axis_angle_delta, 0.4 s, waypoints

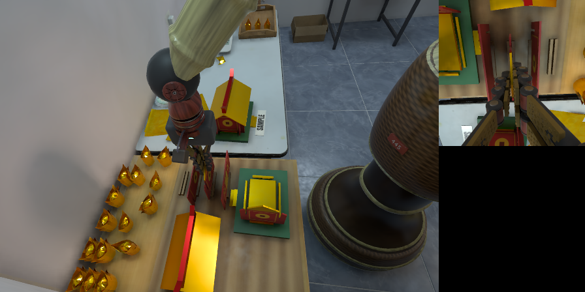R 720 -61 125, 0 -1 -100, 94 -34 0, 2. Base. Camera 691 246 605, -3 -59 -80, -96 23 -13

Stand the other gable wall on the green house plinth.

position: -2.1 0.5 7.8; rotation: 0.00 0.01 1.00 19.7; gripper: 0.0
base: 0.0 0.0 0.0
